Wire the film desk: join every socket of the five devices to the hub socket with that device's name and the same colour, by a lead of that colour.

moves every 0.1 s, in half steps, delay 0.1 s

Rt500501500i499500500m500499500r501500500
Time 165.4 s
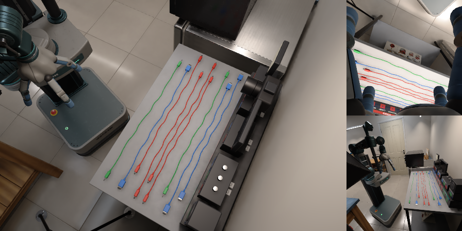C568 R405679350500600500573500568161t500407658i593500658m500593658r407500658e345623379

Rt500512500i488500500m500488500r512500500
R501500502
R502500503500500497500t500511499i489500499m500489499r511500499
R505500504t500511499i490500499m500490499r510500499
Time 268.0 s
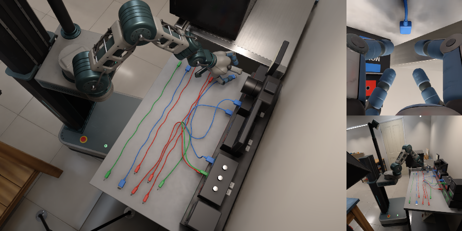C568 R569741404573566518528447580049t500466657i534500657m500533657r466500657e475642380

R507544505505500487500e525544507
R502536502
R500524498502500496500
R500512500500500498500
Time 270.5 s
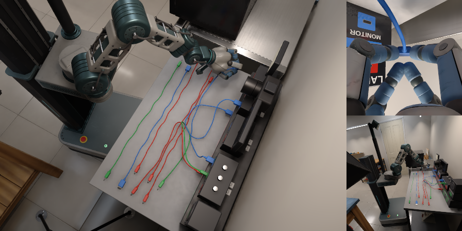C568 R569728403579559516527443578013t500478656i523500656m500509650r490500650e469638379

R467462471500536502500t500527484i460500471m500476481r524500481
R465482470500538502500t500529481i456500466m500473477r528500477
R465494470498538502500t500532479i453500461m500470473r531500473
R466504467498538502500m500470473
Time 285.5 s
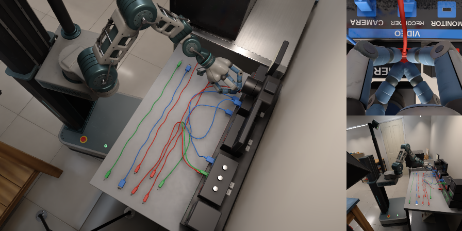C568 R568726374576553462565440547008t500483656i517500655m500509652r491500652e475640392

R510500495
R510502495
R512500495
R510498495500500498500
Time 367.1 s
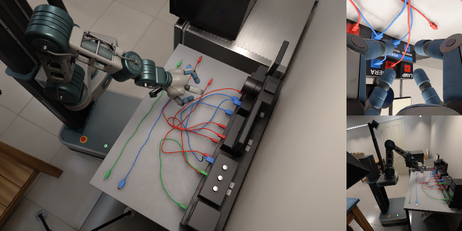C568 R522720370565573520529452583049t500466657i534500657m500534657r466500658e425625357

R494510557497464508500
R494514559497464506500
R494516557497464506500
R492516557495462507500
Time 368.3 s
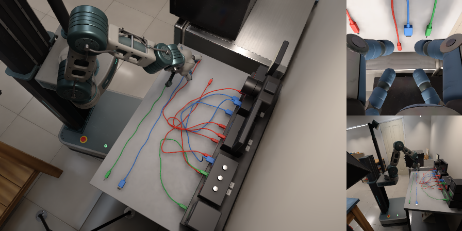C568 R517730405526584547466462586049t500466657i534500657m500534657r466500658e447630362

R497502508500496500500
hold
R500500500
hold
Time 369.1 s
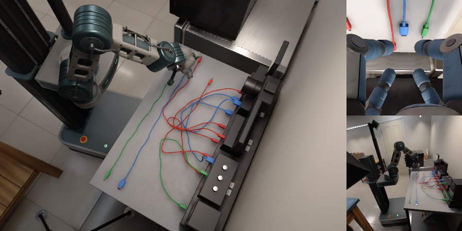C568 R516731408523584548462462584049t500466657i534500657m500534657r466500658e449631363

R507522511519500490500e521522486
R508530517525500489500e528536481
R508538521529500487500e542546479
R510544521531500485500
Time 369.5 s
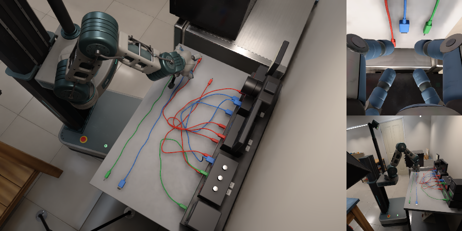C568 R518735411528576558460454579049t500466657i534500657m500534657r466500658e453635360

R510548517529500487500
R507548511521500490500
R503546508511500493500
R500536504506502497500
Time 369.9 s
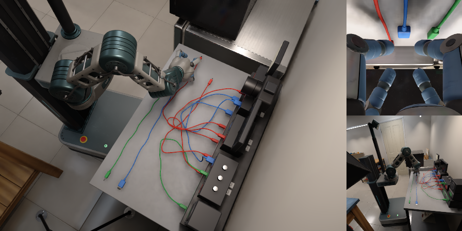C568 R520744415534561572455444569049t500466657i534500657m500534657r466500658e464647356

R500524502
R500514500500500500500
hold
hold
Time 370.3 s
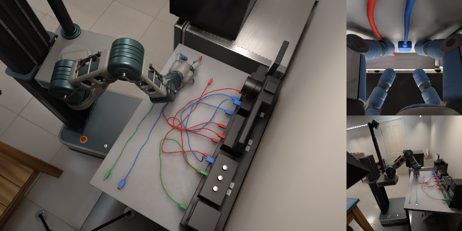C568 R520750415535558573454443568048t500468657i534500657m500534657r466500658e468652355

Rt500498501
Rt500497501
Rt500510501i489500501m500489501r513500500
R496508502i489500500m500488500
R494510505t500512500i488500500m500488500r513500500
R496506502t500502499i496500499m500490499r506500499
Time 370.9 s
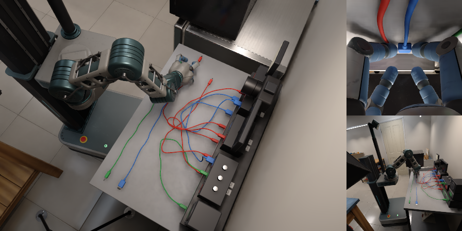C568 R520750415535559573454443568033t500475658i527500658m500527658r475500658e468653355

R498508502t500516493i476500489m500479490r521500489
R498510502t500530483i458500472m500463474r538500473
Rt500538474i448500456m500458461r544500460
Rm500465467r536500467
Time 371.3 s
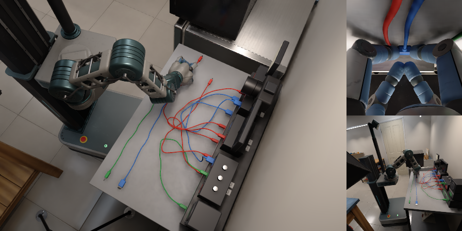C568 R520751415535559573454443568012t500478657i523500658m500509652r491500652e468653355

Ri449500457m500466469
Rr534500468
R500498500
R498486500
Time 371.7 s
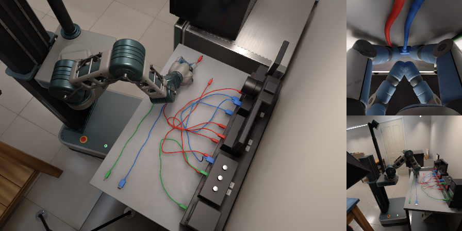C568 R520751416535559573454443568010t500480657i523500658m500508651r492500651e468653355

R498464502
R500440500
R504420500500504500500
R508402497500510500500
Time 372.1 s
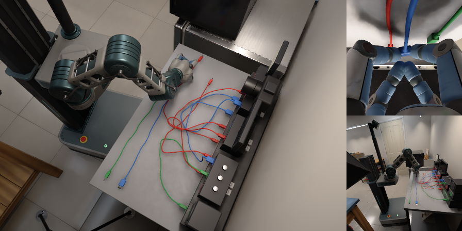C568 R519744416535559573454443568008t500481656i525500658m500508651r492500651e464648356

R514404497500518500500
R523422493500528500500
R529444493500536500500
R531460493500538500500
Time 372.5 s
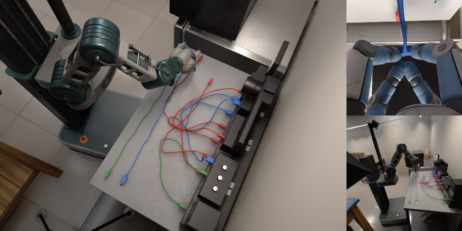C568 R523725414544559567464443574008t500481656i525500658m500508651r492500651e451635358

R531472491500538500500
R531482491498538502500
R531490493498538502500
R529492493498540500500
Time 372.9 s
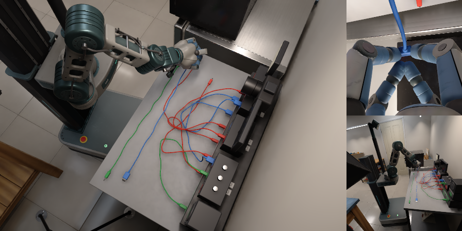C568 R530719412561560553486443581008t500481656i525500658m500508651r492500651e444629363

R531494491498540500500
R531498491500540500500
R531502493500540500500
R531502493498538500500e516506537
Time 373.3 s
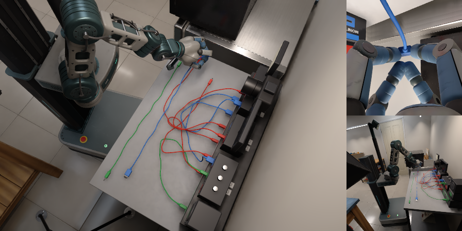C568 R537718410572560534510443582008t500481656i525500658m500508651r492500651e442627369

R533504492498538500500e521512542
R533506490498540500500
R535508488498540500500
R537510490498540500500
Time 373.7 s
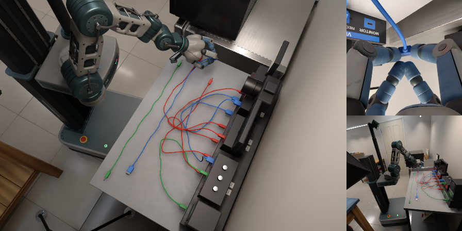C568 R544718407579560512532443576008t500481656i525500658m500508651r492500651e447629377

R539514488500540502500
R541518488500540502500
R545524485498540502500
R548532483498540500500
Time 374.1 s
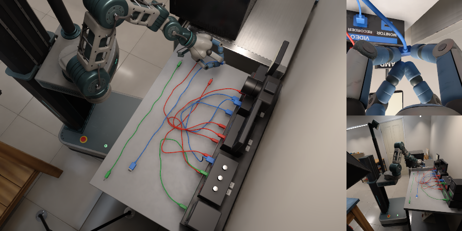C568 R552721404578561490553443564008t500481656i525500658m500508651r492500651e456633388

R552542478498536500500
R556552476500532500500
R556556476500524500500
R548558477500512500500
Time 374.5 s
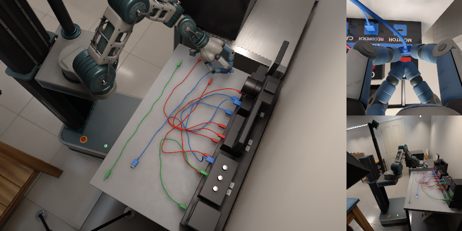C568 R563729399573561469568444548008t500481656i525500658m500508651r492500651e470642399

R534550482500504500500
R521536486
R512520495
hold
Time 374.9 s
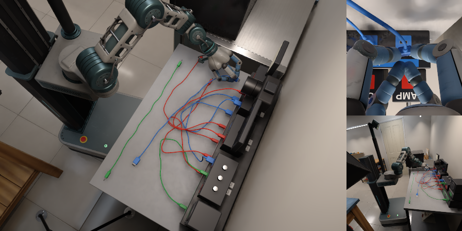C568 R571739395571561465570444543008t500481656i525500658m500508651r492500651e479650402

hold
R500500500
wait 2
R502504496506500497500
R505510491512500495500
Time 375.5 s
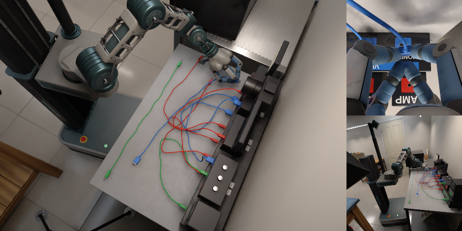C568 R571740395571562465570444544008t500481656i525500658m500508651r492500651e480651402

R509518487513500495500
R511524487512500495500
R513522489508500495500
R513516489
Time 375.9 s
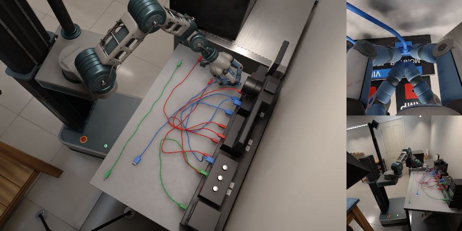C568 R573744393573561470568437538008t500481656i525500658m500508651r492500651e481653399

R511508491
R510504495
R506500497
hold
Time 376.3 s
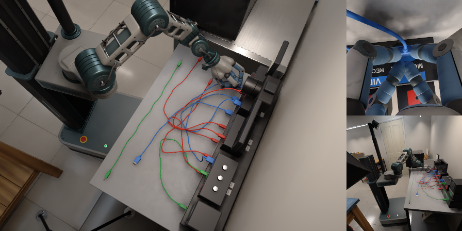C568 R576746391574561471567437538008t500481656i525500658m500508651r492500651e483655398

hold
R500500500
hold
R500500500502500500500
R500500498504500498500
R502500496504500498500
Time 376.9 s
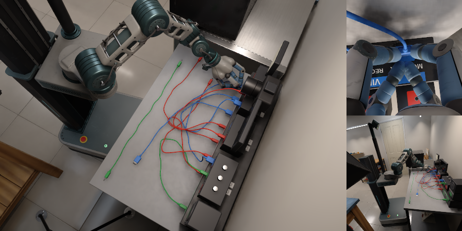C568 R576746391574561471567436538008t500481656i525500658m500508651r492500651e483655398

R506500495
R510500495502500500500
R510500495
R512500495t500533477i447500455
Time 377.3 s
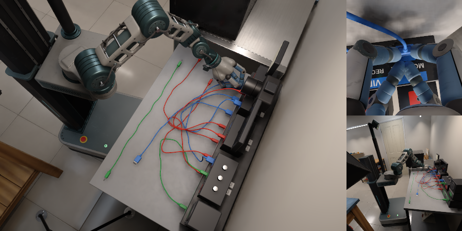C568 R577746390574561472567435536008t500481656i525500658m500508651r492500651e483655397

R515500494
R519502492498500496500
R525502489
R527500487497502494500
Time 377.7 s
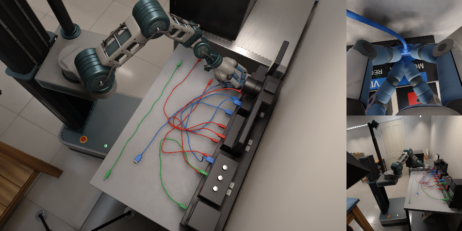C568 R578746390574561473567435537008t500481656i524500658m500508651r492500651e484655396

R531500485
R525502487499502494500
R525500487499500494500
hold
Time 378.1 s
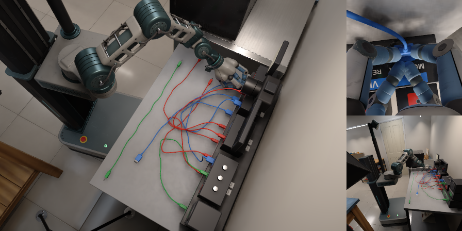C568 R579746390575560472566435537008t500481655i524500658m500508651r492500651e485656397

hold
R512500495t500526484i457500470m500473478r527500478
R500502500t500509496i483500493m500490494r510500494e494506505
R498502502t500499500i501500500m500501500r499500500e492506503
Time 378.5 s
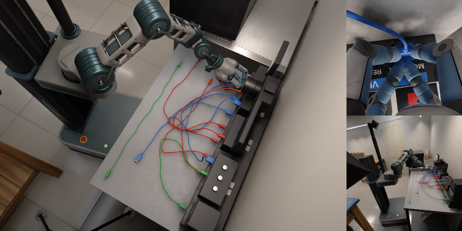C568 R579746390575560472566435537009t500481655i525500658m500509651r492500651e485656397

R496500502t500497500i503500500m500503500r497500500
R488496505t500495500i504500500m500504500r496500500
R475488513t500487500i509500498m500516502r484500502
R454472525t500485501i508500498m500517504r482500504
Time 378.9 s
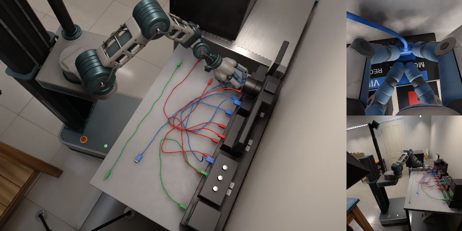C568 R578745390576559472565434537017t500477656i529500659m500513652r488500652e483656397

R439462533498498500500t500492501i504500499m500516504r484500504
R433460529495486507500t500499501i499500500r490500503
R436462519491474511500i498500500m500505502
R448470506487466513500m500503501r497500501
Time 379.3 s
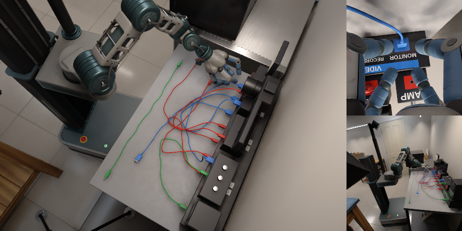C568 R567739396576559474564435541047t500465657i535500658m500531657r470500657e474648398

R462480500487462513500r498500500
R474488497491462513500
R479492492495462513500r499500500
R483494488497462512500
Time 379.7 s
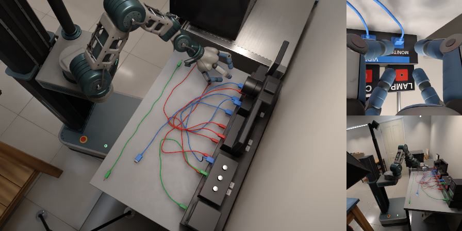C568 R558734397576564489556445562048t500466657i534500658m500533657r467500657e465639389

R485496488499462510500
R483494488499462510500
R483494488499462510500
R485494488499462510500
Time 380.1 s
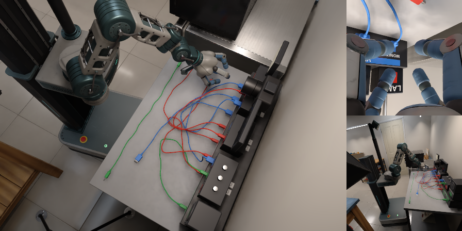C568 R554733396571570507541450576048t500466657i534500658m500533657r467500657e460635377

R485496488499462510500
R485494490499462510500
R485494488499462508500
R485496488497462508500
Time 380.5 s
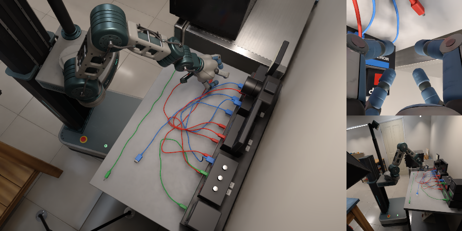C568 R550732394561575524523454586048t500466657i534500658m500533657r467500657e458635367

R483498490495462509500
R483498492495464509500
R483496490495464509500
R483496490495462509500
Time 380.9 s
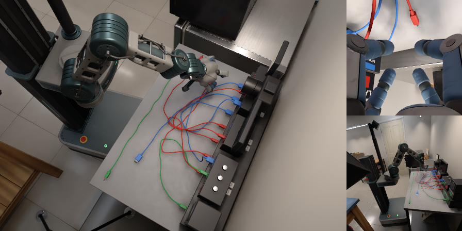C568 R546732392548580537501458591048t500466657i534500658m500533657r467500657e459636361

R483496492495464507500
R487496493494468505500
R489498495494474505500
R491500495496482504500
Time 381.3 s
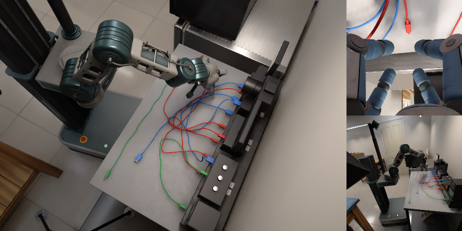C568 R542731391534583544479461590048t500466657i534500658m500533657r466500657e461638357

R494500497498488502500
hold
hold
hold
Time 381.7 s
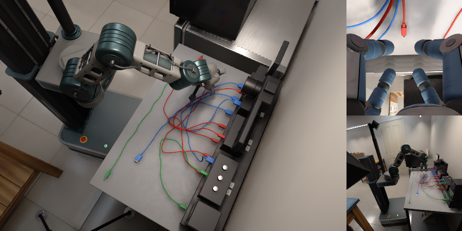C568 R540731390528585545471462588048t500466657i534500658m500533657r466500657e463639357

R502502502502500500500t500505500i495500500m500495500r504500500
R503508506506500497500
R505516510511500493500t500504500i495500500r505500500
R507524513517498488500t500507498i488500496m500488496r512500496
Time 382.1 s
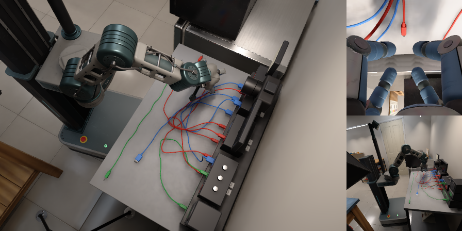C568 R541732391529583548471460587040t500470657i530500658m500529658r470500657e464640356

R512534515525498485500t500501500i498500500m500499500r501500500
R512540519528498483500i501500501
R512544519528498483500r496500502
R510548517527498485500
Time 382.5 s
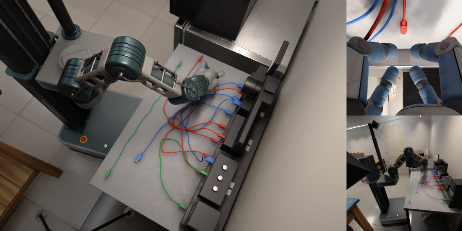C568 R544740395537568563463448577036t500472657i527500657m500527657r472500657e470649350

R509550511519498488500
R505548508511500493500i501500500
R500536504506500495500
R500526500
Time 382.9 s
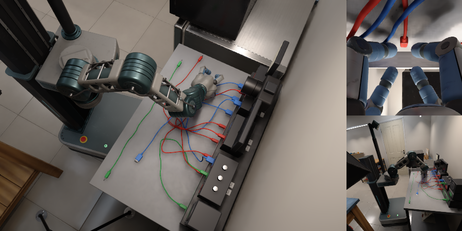C568 R545749397540560570460443572037t500472657i528500658m500528657r472500658e475658347

hold
hold
R498504502
Rt500499501
hold
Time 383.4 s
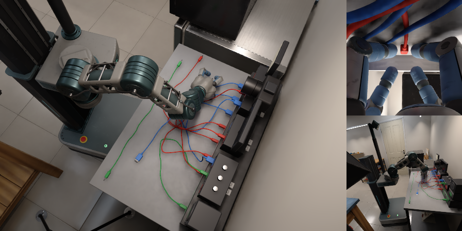C568 R545751397541559570459443572036t500473657i527500657m500528657r472500658e477660347

Rt500511500i489500500m500488500r512500500
R500506502t500512500
R500508502t500513500i488500500m500488500r513500500
R500506500t500507497i489500495m500489495r511500495
R500508500t500523486i467500479m500469480r531500480
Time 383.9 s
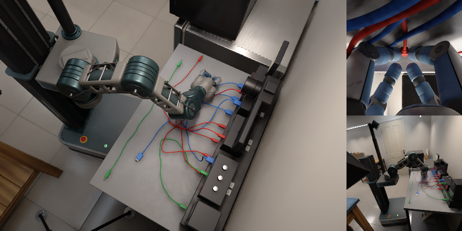C568 R545751397541559570459443572016t500482659i519500658m500517658r483500658e477661347

R500510500t500535475i452500460m500457463r543500463
R500508500t500536474i451500457m500460463r540500463
Rt500536473i451500455m500460462r540500462
R500506500
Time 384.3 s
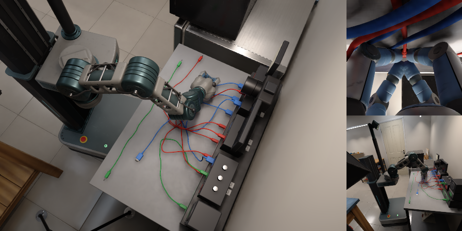C568 R545752397541559570459443571005t500484657i517500657m500508653r492500653e477662347

R500504500i451500455
R500498500
R500486500
R500464500
R500440500
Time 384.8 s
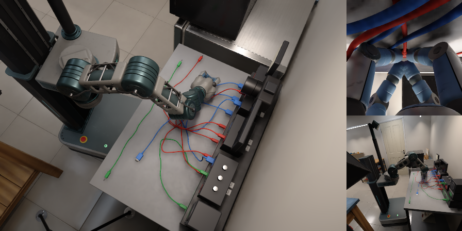C568 R545751397540559570459443572004t500484657i517500657m500508653r492500653e477661347

R500420502500504500500
R502402502500508500500
R504402504500518502500
R509418507500528502500
